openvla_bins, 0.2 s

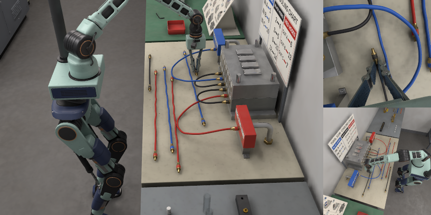R 181 -213 2007, 4 83 55, -100 8 -4, 9. Base. Camera 1095, -3 -79 -61

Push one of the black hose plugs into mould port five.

127 112 107 126 126 125 0 128 128 128
